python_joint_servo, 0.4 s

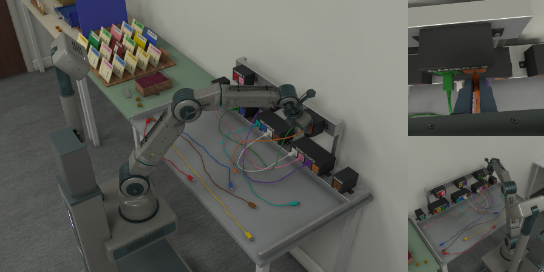R joints 23 29 -4 66 19 58 -33, 688 -243 229, 52 1 -86, 2 -100 0, 9. Torso joints 331. Base. Camera -365 -1210 1279, 41 67 -62, 84 -54 -2
arm.servo_j([0.399, 0.509, -0.076, 1.157, 0.329, 1.007, -0.582])
arm.gripper.move(0.009)
torso.move(0.331)
base.move(0.000, 0.000, 0.000)

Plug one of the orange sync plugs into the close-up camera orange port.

arm.servo_j([0.390, 0.542, -0.077, 1.120, 0.331, 0.992, -0.565])
arm.gripper.move(0.000)
